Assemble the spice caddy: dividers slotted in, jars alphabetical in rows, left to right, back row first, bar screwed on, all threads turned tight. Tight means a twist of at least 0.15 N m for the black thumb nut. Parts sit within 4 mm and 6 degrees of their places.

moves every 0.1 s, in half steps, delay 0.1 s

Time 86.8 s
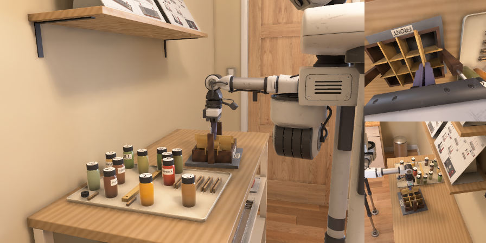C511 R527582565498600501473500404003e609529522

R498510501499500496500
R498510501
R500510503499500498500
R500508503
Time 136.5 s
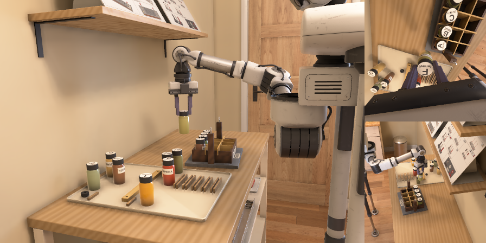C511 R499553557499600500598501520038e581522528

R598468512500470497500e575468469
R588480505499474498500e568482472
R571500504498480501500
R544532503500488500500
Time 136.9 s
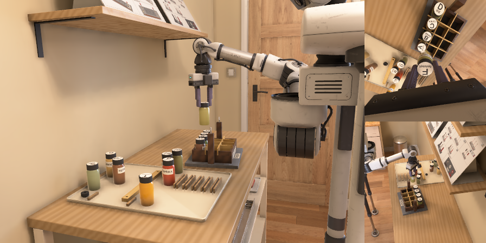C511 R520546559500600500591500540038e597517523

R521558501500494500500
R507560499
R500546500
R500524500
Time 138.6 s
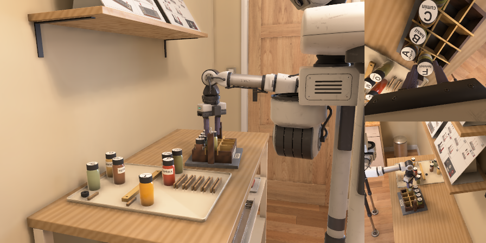C511 R525578560500600500589500546038e607529523

R502532499
R500518500
R500510500
hold
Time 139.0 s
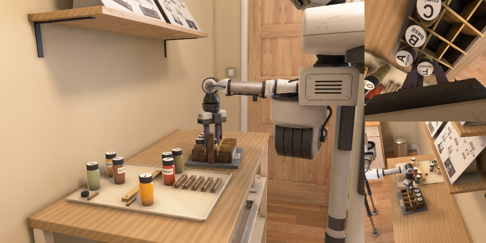C511 R525585560500600500589500546038e608533523

hold
R500500500
hold
hold
hold
R500500500500500500514
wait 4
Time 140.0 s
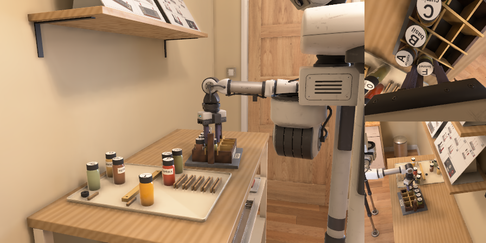C511 R525585560500600500589500546047e608533523

hold
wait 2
R500478500
R500452500
R497424500
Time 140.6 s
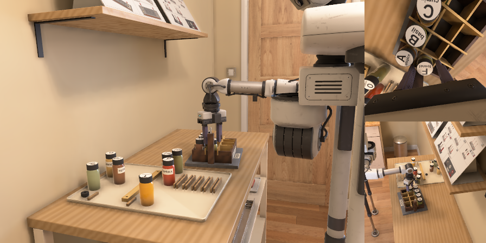C511 R525583560500600500589500546052e608532523

R493412498
R472428492
R449454485
R422482479
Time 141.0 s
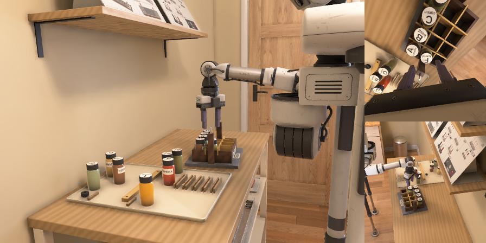C511 R523567559500600500589500546052e604525523

R405498473
R394506469
R391508469
R392508470
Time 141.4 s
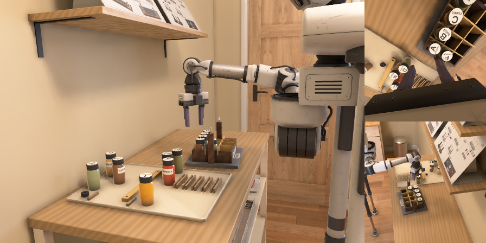C511 R504565553500600500589500546052e589522527

R394508469500498500500
R394508469
R394508469
R392506470
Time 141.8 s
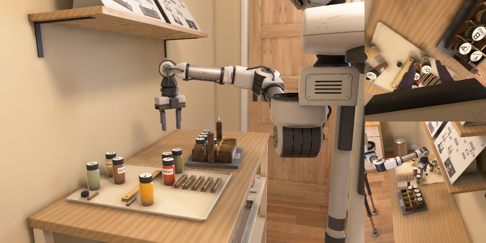C511 R481567547501600500588500547052e569522529

R392506470
R394506469
R394508469
R392508470
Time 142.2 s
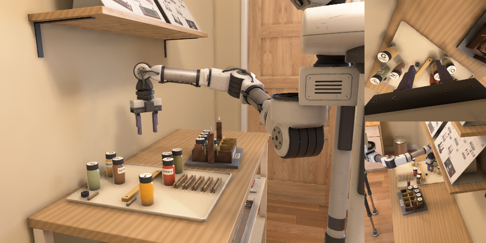C511 R459568540501600499588500547052e547523527

R392508470
R398512471
R409518475
R435526484
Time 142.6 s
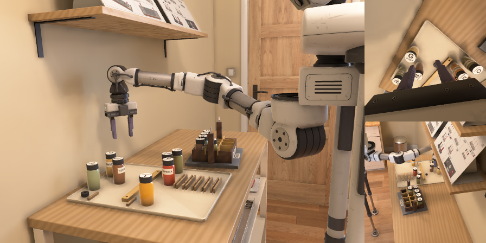C511 R436570533501600499588500547052e524526518

R462530492
R486520499
hold
hold
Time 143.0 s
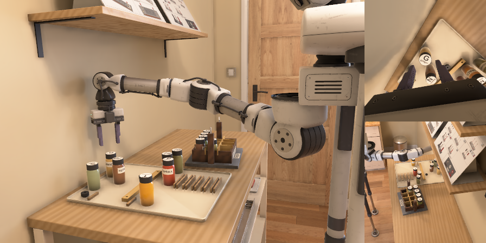C511 R427575531501600500588500547052e514530512

hold
hold
R501514502
R501530502
R501544502
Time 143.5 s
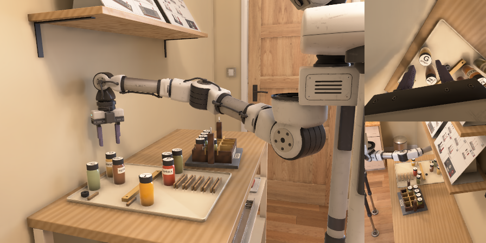C511 R427576531500600500588500547052e514530512

R500548500
R500542500
R499528498
R500514500
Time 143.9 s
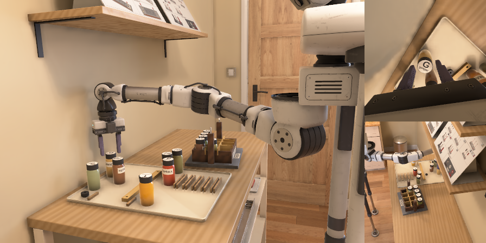C511 R427585531500600500588500547052e515534514

hold
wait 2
R500500500500500500460
R500500500500500500460
R500500500500500500460
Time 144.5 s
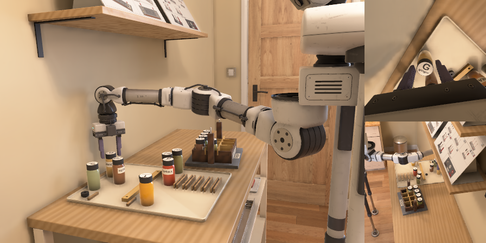C511 R427587531500600500588500547052e516535515

hold
R500500500500500500460
R500500500500500500490
R500500500500500500490
R500500500500500500490
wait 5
R500478500
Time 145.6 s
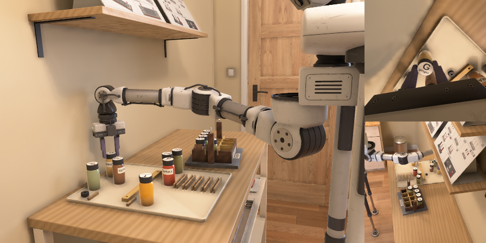C511 R427587531500600500588500547038e516535515

R503454500
R514434504
R531430513
R560446525
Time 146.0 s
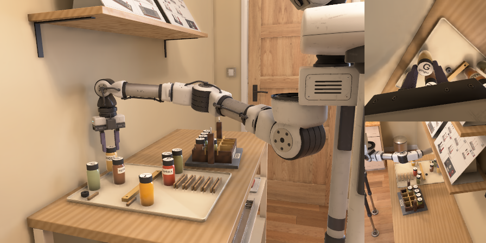C511 R428579531500600500588500547038e516531514

R584464532
R597474539
R600476539
R600478539e598478530
